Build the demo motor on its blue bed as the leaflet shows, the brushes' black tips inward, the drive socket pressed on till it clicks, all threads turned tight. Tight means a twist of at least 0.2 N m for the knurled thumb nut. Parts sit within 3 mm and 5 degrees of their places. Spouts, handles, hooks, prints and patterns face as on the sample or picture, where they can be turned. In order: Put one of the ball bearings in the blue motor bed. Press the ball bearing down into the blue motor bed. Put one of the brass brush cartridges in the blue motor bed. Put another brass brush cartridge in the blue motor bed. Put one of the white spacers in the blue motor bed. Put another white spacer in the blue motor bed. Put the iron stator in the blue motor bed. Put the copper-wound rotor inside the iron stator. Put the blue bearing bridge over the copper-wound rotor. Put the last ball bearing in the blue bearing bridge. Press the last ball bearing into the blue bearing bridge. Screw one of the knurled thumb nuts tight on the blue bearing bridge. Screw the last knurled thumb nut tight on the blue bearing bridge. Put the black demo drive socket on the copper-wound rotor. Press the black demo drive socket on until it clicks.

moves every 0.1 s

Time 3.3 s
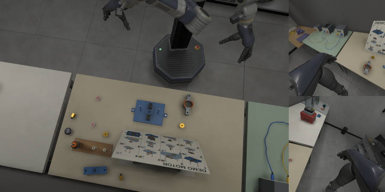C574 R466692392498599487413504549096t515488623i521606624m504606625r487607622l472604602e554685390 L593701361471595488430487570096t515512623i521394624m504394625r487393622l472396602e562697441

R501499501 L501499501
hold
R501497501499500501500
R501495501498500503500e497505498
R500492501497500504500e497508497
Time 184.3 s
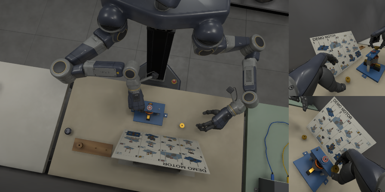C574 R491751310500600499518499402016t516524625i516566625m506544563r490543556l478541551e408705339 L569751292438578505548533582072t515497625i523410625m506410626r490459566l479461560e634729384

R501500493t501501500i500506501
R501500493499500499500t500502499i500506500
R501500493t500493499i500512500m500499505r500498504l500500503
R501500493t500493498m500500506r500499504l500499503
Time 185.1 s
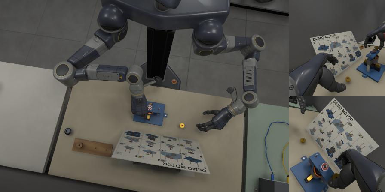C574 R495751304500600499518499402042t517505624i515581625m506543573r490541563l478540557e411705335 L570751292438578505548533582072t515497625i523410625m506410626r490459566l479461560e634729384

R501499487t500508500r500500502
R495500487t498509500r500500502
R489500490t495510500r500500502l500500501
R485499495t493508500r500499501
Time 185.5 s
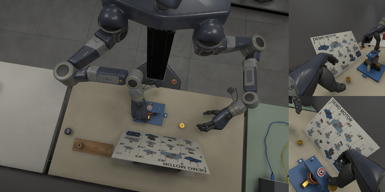C574 R495751300501600499518499402038t524510624i515581625m506543574r490541565l478540559e411705336 L570751292438578505548533582072t515497625i523410625m506410626r490459566l479461560e634729384

R483500500t488508500
R484500507t485502500
R489501513t487495500
R495501516t492490501e495497505
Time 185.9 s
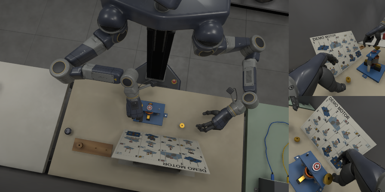C574 R489751301500600498517498401025t509522623i515581625m506543574r490540566l478540559e407706340 L569751292438578505548532582072t515497625i523410625m506410626r490459566l479461560e634729384

R503500515t498488501
R508499512t502490501
R512500506t505493501
R513500501t508496501
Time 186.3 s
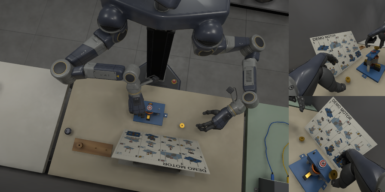C574 R492751305500600498518498402039t506508624i515581625m506543574r490540566l478540559e408705338 L569751292438578505548532582072t515497625i523410625m506410626r490459566l479461560e634729384

R512499495t509501501
R509499491t510505501
R504499488t508510500
R498499487t505513500
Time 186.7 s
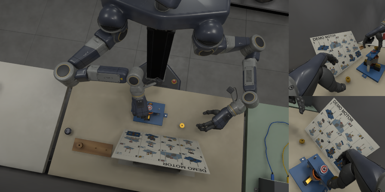C574 R496751302500600499518499402044t520503624i515581625m506543574r490540566l478540559e412705335 L570751292438578505548533582072t515497625i523410625m506410626r490459566l479461560e634729384

R492499489t500515500
R487500492t497513500
R484500498t493509500
R484500504t489505500e487498512
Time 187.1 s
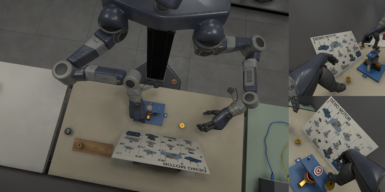C574 R492750299501600498517498401025t524522624i515581625m506543574r490540566l478540559e409706337 L570751292438578505548532582072t515497625i523410625m506410626r490459566l479461560e634729384

R488501510t488498500
R492501514t489492500
R499501516t492486501
R506501515t496482501
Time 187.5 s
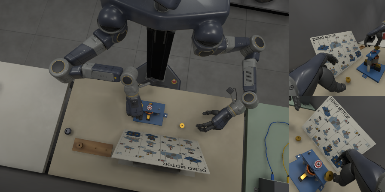C574 R489751303500600498517498402026t507522623i515581625m506543574r490540566l478540559e406705340 L569751292438578505548532582072t515497625i523410625m506410626r490459566l479461560e634729384

R511501511t501483501
R514500506t507487501
R514500499t510493501
R511500493t510500501
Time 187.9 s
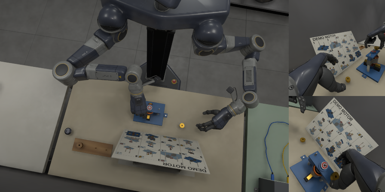C574 R494751305500600498518498402044t509503624i515581625m506543574r490540566l478540559e410706336 L569751292438578505548533582072t515497625i523410625m506410626r490459566l479461560e634729384

R505499489t508504501
R500499487t506508501e501497499
R494499488t502511501
R489500491t498514500
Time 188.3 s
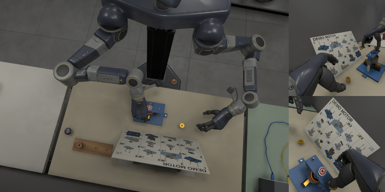C574 R495751300501600499518498402042t524505624i515581625m506543574r490540566l478540559e411705335 L570751292438578505548533582072t515497625i523410625m506410626r490459566l479461560e634729384

R485500496t494513500
R483500501t489510500
R484501506
R488501512t484497500
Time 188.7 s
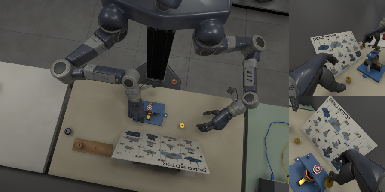C574 R491751299501600498517498401022t522525623i515581625m506543574r490540566l478540559e407706339 L570751292438578505548532582072t515497625i523410625m506410626r490459566l479461560e634729384

R494501516t487490500
R502501517t491485500
R509501513t498483501
R513501508t503485501e512497489
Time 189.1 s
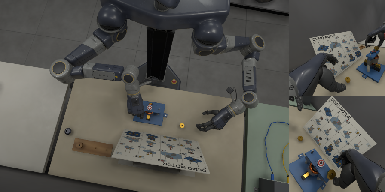C574 R490751304500600498517498402032t504516623i515581625m506543574r490540566l478540559e407706339 L569751292438578505548532582072t515497625i523410625m506410626r490459566l479461560e634729384

R515500501t508490501
R513499495t510496501
R508499490t510502501
R502499487t508506501
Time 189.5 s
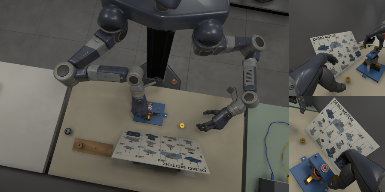C574 R496751303500600499518499402046t516501624i515581625m506543574r490540566l478540559e412705335 L570751292438578505548533582072t515497625i523410625m506410626r490459566l479461560e634729384

R496499487t504510501
R491499489t500512501
R486500493t496514500
R484500499t491512500
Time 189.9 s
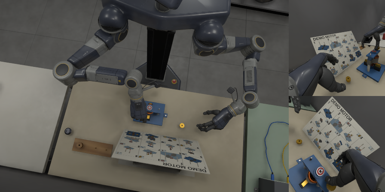C574 R494751299501600499517499402040t528508624i515581625m506543574r490540566l478540559e410706336 L570751292438578505548533582072t515497625i523410625m506410626r490459566l479461560e634729384

R484500504t487510500e490499511
R485501508t485505500e489497511
R490501513t483496500
R497502517t486489500
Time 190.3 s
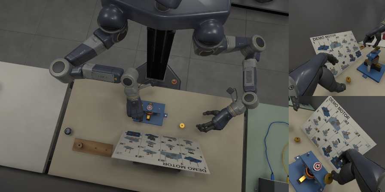C574 R490751301501600498517498401018t517529622i515581625m506543574r490540566l478540559e406705340 L569751291438578505548532582072t515497625i523410625m506410626r490459566l479461560e634729384

R505502516t491483501
R512501512t498480502
R515500505t505482502
R515500499t510489501
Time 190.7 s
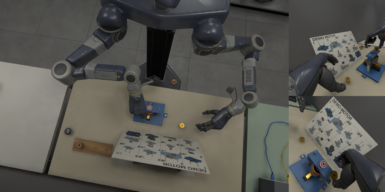C574 R493751305500600498518498402043t504505623i515581625m506543574r490540566l478540559e409706337 L569751292438578505548533582072t515497625i523410625m506410626r490459566l479461560e634729384

R511500493t513496501
R505499488t512503501
R499499486t509507501
R493500488t503511501
